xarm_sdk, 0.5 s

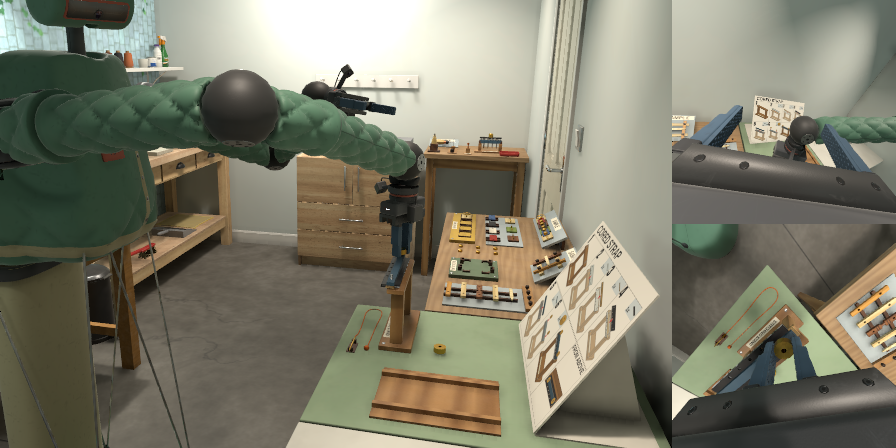R 812 74 170, 0 0 -100, 51 86 0, 23. L 719 243 477, 87 -49 -7, -47 -87 16, 110. Base. Camera 961 -1216 597, -22 94 -27, 97 23 1
right.set_servo_cartesian([812.3, 73.8, 169.8, -179.7, 0.1, 149.5])
right.set_gripper_position(179)
left.set_servo_cartesian([718.8, 243.4, 476.7, 114.7, -80.2, 36.3])
left.set_gripper_position(850)
base.move(0.0, 0.0, 0.0)

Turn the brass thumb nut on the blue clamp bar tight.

right.set_servo_cartesian([811.9, 75.1, 170.1, -180.2, 0.2, 88.7])
right.set_gripper_position(1)
left.set_servo_cartesian([718.8, 243.3, 476.9, 114.9, -80.2, 36.1])
base.move(-0.1, 0.2, 0.0)
